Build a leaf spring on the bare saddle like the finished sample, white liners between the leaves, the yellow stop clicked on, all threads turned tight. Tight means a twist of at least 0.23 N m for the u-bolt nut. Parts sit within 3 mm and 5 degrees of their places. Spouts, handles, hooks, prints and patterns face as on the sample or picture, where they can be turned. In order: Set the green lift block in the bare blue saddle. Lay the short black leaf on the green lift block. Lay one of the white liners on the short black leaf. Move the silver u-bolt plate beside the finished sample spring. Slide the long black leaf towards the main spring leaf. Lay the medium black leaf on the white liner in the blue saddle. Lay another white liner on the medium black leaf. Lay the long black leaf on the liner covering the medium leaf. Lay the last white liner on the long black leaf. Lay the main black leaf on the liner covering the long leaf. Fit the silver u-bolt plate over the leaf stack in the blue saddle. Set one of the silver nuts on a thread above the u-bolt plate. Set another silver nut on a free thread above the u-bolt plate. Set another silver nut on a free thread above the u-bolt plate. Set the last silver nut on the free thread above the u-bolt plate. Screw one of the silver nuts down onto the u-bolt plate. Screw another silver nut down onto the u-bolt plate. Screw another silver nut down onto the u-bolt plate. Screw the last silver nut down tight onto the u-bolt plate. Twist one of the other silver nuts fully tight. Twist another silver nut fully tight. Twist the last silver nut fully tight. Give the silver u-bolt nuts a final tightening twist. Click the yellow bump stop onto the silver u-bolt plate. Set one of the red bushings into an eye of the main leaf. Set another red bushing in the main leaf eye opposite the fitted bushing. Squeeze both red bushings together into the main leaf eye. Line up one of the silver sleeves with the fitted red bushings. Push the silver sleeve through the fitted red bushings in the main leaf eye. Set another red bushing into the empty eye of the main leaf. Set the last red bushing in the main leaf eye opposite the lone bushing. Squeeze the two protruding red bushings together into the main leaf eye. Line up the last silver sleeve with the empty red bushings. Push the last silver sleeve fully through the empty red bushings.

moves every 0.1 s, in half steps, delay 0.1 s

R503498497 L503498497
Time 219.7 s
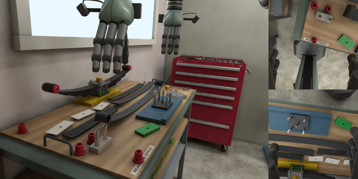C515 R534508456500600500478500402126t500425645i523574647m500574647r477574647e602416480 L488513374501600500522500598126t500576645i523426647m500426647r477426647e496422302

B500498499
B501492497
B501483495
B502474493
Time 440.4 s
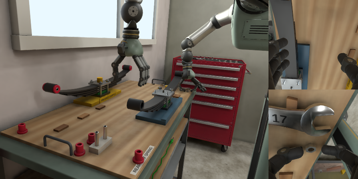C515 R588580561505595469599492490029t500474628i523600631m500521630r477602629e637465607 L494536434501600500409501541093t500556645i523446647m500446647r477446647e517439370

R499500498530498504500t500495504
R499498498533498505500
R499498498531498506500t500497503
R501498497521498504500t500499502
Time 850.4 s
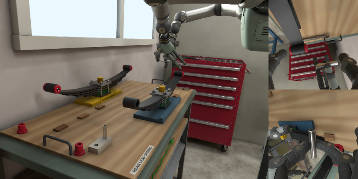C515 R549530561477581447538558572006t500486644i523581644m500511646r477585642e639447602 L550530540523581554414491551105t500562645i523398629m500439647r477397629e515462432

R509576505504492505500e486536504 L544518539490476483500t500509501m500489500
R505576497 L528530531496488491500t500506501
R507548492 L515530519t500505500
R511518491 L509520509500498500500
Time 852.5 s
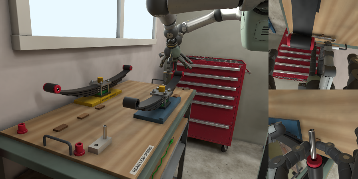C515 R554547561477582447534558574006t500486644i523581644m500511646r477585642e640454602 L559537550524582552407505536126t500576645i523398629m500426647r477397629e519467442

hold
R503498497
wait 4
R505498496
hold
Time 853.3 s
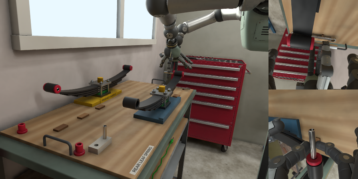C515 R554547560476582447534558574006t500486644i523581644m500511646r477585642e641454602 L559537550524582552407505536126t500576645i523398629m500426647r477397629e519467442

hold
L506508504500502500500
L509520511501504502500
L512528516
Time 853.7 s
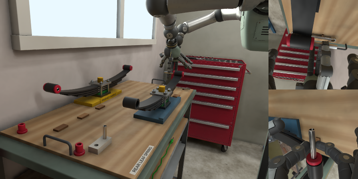C515 R554547560476582447534558574006t500486644i523581644m500511646r477585642e641454602 L559538551525582551407505537126t500576645i523398629m500426647r477397629e520468444

L513528518503502501500
L511526515
L509522509t500498500m500502500
L507514506t500495500m500505500
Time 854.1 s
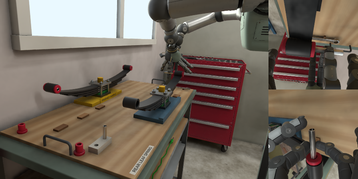C515 R555547560476582447534558574006t500486644i523581644m500511646r477585642e641454602 L562545555525582552408504538126t500576645i523398629m500426647r477397629e522472448

Ri500499500m500486494 L503506503
L503502501t500496500m500504500
Lt500499500m500501500
Ri500498501 Lt500491502i500502502m500515503r500502501
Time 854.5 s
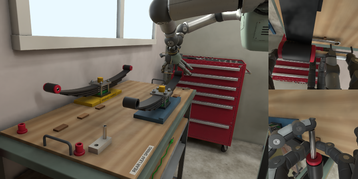C515 R555547560476582447534558574006t500486644i523580644m500511646r477585642e641454602 L562546557525582552408504538121t500571645i523398629m500432647r477397629e523473449

Lt500480504i500506505m500533504r500504504
Lt500470504i500506505m500547501r500506505
Lt500474504i500506505m500541501r500506505
Lt500476503i500506505m500537501r500506505
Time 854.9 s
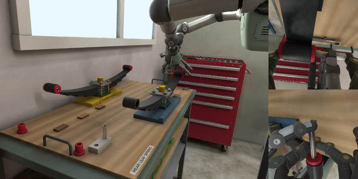C515 R555547560477582447534558574006t500486644i523578645m500511646r477585642e641454602 L562546557525582552408504538112t500566646i523403633m500437648r477402633e523473449

Rt500505498m500493497 Lt500481503i500507505m500531502r500506505
Rt500499500m500499500 Lt500484503i500507505m500526502r500507505
Rm500501500 Lt500503498i500492493m500496498r500492493
Rt500499500 Li500490492r500489491
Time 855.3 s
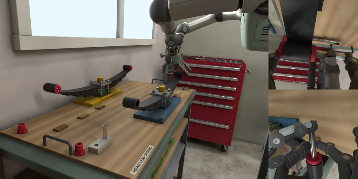C515 R555547560477582447534558574008t500485645i523578645m500512646r477585642e641454602 L562546557525582552408504538113t500566646i523410639m500436648r477409639e523473449

Rt500499500m500501500 Lt500503498i500490492m500496498
Rt500499500 Li500494495
Rt500495500i500502499m500505500r500501499 Lt500500499m500500499
Rt500494500i500513493m500507500r500509494 Lt500499500m500501500
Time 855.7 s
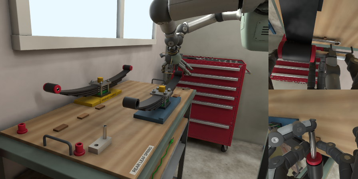C515 R555547560477582447534558574011t500484645i523578645m500513646r477585642e641454602 L562546557525582552408504538120t500569644i523398630m500432646r477398629e523473449

Rt500495500i500514492r500510493
Ri500514492r500511492
Ri500513491r500510492
Ri500510492r500508493
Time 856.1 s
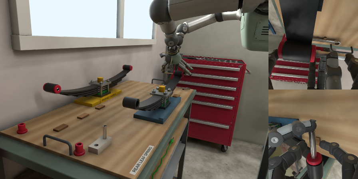C515 R555547560477582447534558574023t500479645i523593637m500519646r477595635e641454602 L562546557525582552408504538118t500568644i523397629m500433646r477397629e523473449

R503490503
R507478510i500504496r500503497
R509468516 Lt500499501m500502501
R514462520i500504496 L503498497
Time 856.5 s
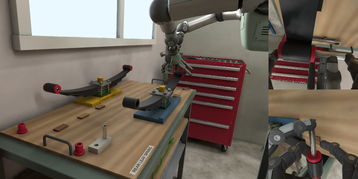C515 R556544562476582447534558574023t500479645i523598633m500520646r477602629e643453603 L562546557525582552408504538118t500568644i523397629m500433646r477397629e523473449

R511464519 L505498496t500497500m500504500
R508476512 L506498495t500493502i500502501m500512502r500501501
R504486505 L506498495t500482503i500506505m500528503r500503503
L506498495499500498500t500466503i500506505m500548499r500506505
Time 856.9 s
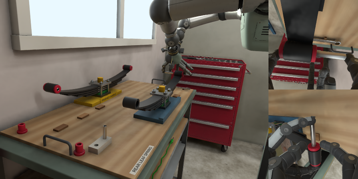C515 R557538566476582447534558574023t500479645i523598633m500520646r477602629e647451603 L563546556525582552408504538114t500568645i523399630m500437647r477398630e523473448

Ri500504496 L506498495t500463502i500506505m500550497r500508506
L508498494t500454500i500506505m500561491r500506505
L508498494500498500500t500462501i500507505m500551495r500506505
L506500495t500459499i500507504m500558490r500507505
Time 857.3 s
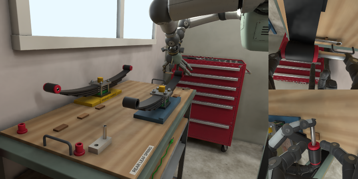C515 R557538566477582447534558574023t500479645i523598633m500520646r477602629e647451603 L564546556526582552408505538104t500564646i523405635m500442648r477405635e523473448

Ri500504496 L505500496t500469500i500507504m500547494
L505498496t500463499i500507504m500556490r500505503
L505498496500498500500t500471500i500507504m500545494r500506503
L505500496t500464498i500507504m500554489r500505503
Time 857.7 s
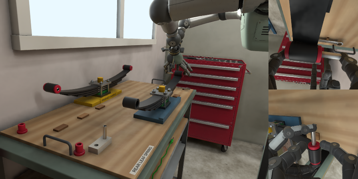C515 R557538566477582447534558574023t500479645i523597634m500520646r477602629e647451603 L565546555525582552407505538092t500557647i523414641m500448649r477412641e523473448

Ri500504496 L505500497500498500500t500472500i500507503m500543494r500506503
L507500497t500466498i500507503m500552489r500505502
L506498495499498498500t500474500i500507503m500542494r500504502
L506500495t500467498i500503501m500550489r500503501
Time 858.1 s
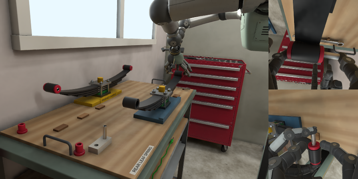C515 R557538566477582447534558574023t500479645i523597634m500520646r477602629e646451603 L566546555525582551407505537085t500554647i523423645m500452649r477420644e523474448

Ri500504497 L507500497500496500500t500474500i500503501m500539494r500505502
Lt500467498i500500501m500547489r500503501
L506500495t500473500i500501501m500537494r500504502
Ri500504496 L509500496499498498500t500466498i500499500m500546490r500502500
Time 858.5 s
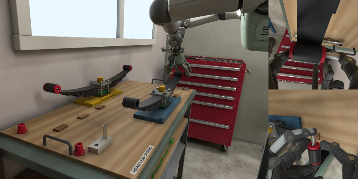C515 R557538566477582447534558574023t500479645i523599633m500520646r477602629e647451603 L566546555525582552407506536084t500555647i523425646m500454649r477424646e523474448

L509500496t500473499i500501500m500536494r500503501
Ri500504497 L510500493t500466498i500499499m500545490r500500499
Ri500502498 L510500493501496497500t500472499i500501500m500534494r500501500
Ri500504497 L511500495t500465498i500499500m500543490r500499500
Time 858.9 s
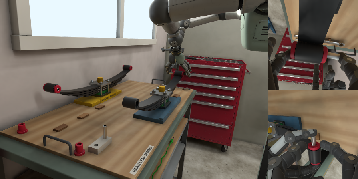C515 R557538566477582447534558574023t500479645i523601631m500520646r477602629e647451603 L567546554525582552407506535081t500555647i523426646m500457650r477426646e523474448

L511500495499498498500t500472499i500501500m500532494r500501501
Ri500501499 L511500495498498496500t500465497i500499500m500541490r500499500
L511500495498496496500t500463497i500499499m500542489r500498499
Ri500501499 L513498494t500453488i500498499m500549479
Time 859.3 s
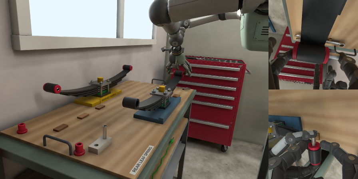C515 R557538566477582447534558574023t500479645i523601630m500520646r477602629e647451603 L568546554525582552406507534078t500554647i523425646m500459649r477426647e523475448

Li500498499m500549479
Lr500498499
Lt500464490m500544481
Lt500469492r500499500
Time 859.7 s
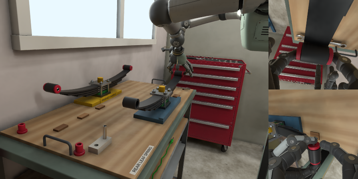C515 R558538566476582447534558574023t500479645i523601631m500520646r477602629e647451603 L569547554525582552406508533057t500540645i523423646m500466647r477423645e523475448

L501496497t500477495i500503501m500535487r500503501
Li500501501r500502501
Lt500478496i500500501m500533489r500501500
Lt500479496i500499499m500532489r500499500
Li500499499m500531490
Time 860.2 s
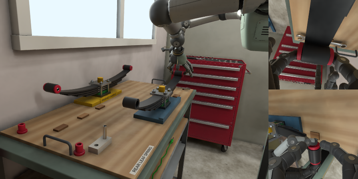C515 R558538566477582447534558574023t500479645i523601631m500520646r477602629e647451603 L569547554525582552406508533056t500540645i523424646m500466647r477424646e523475448

Lt500470492m500539484r500499500
Lr500499500
Lt500471492m500538484
Lt500472492i500499500
Lt500473493
Lt500474493m500538485
Lm500537485
Lt500502500i500481489m500495500r500480488
Lm500494500
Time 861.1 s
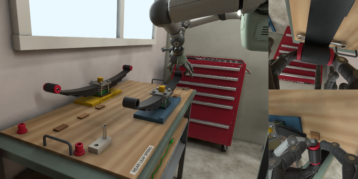C515 R557538566477582447534558574023t500479645i523601631m500520646r477602629e647451603 L569547554525582552406508533055t500538645i523418644m500466647r477418644e523475448

Li500484489m500494499r500483489
Lt500501500i500491493m500496499r500490492
Li500492493m500499500r500493494
Li500494495m500501500
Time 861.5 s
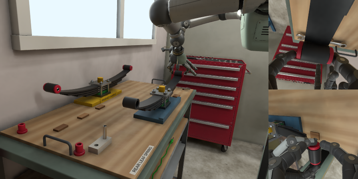C515 R557538566477582447534558574023t500479645i523601631m500520646r477602629e647451603 L569546554525582552406508533063t500541645i523400632m500460646r477400631e523475448

Lt500499500
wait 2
Lt500504500m500496500
Lt500508500m500493500
Lt500510500m500490500
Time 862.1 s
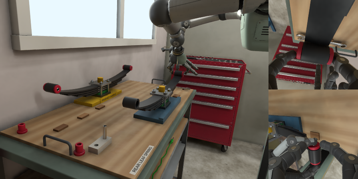C515 R557538566477582447534558574023t500479645i523601631m500520646r477602629e647451603 L569546554525582552406508533067t500543645i523397629m500458646r477397629e523475448

hold
hold
hold
hold
hold
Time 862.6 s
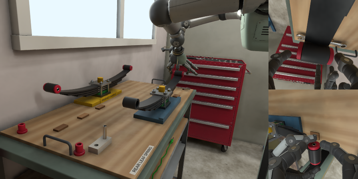C515 R557538566477582447534558574023t500479645i523601631m500520646r477602629e647451603 L569546554525582552406508533082t500550645i523397629m500451646r477397629e523475448

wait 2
R503498512502512495500 L488478484498500501500
R506496528504524489500 L474460468495502503500t500497500m500502500
R507494543507538486500 L456468448492506506500t500493500m500506500
R509494558509550481500 L441484430491510509500t500490500m500509500
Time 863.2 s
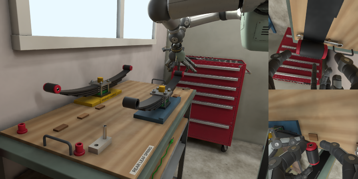C515 R558538573474585454551553568023t500479645i523601631m500520646r477602629e649452603 L563541547524584548406507534078t500548645i523397629m500453646r477397629e520470443

R509494566511556475500 L434492425489510509500t500490500m500511500e477466449
R509494573512562473500e497486499 L434494423486508509500m500512500e480464452
R509494577512564473500 L434494423486508509500t500494500m500512500e484464455
R510494575512564473500 L436494424486510509500t500492500m500512500
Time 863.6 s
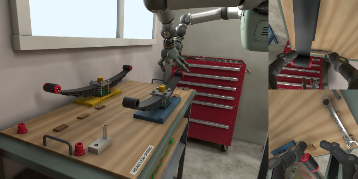C515 R560537589474593472585535540023t500479645i523601631m500520646r477602629e651450602 L549540531521590539409504540055t500539645i523397629m500466646r477397629e515463431

R510494575512566473500 L434494423488510508500t500490500m500506500
R508492575512564474500 L436496424488510508500t500489500m500505500
R507492576513564472500 L434494423487510510500t500495500m500504500
R508494574512562473500 L434494423487508510500t500495500
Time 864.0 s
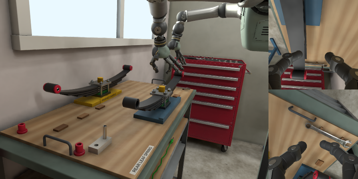C515 R562536607485598491599514494023t500479645i523601631m500520646r477602629e643447602 L534539514518594529412502547038t500529645i523397629m500474646r477397629e513457420

R507496563511554475500 L434494425488508508500t500493498i500502502m500511498r500502502
R506496552509546481500 L434496425488508508500t500498499i500501500m500501500r500500499
R503496536508532488500 L435494422487510510500t500499500i500500499e501472469
R503496521505518491500e465490492 L435494422487510510500i500499499e502470471
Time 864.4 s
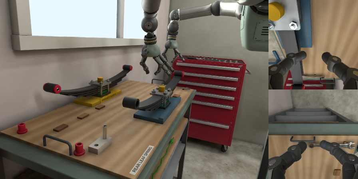C515 R563536620498600499592501461023t500479645i523601631m500520646r477602629e633445600 L518539497513597520415501553030t500526644i523399630m500478646r477400631e512451411

L438494423486508509500r500496497
R502496499502502499500 L436494424486508509500r500496496e504470474
L434494425489510509500e507460481
L436494424489510509500r500499499
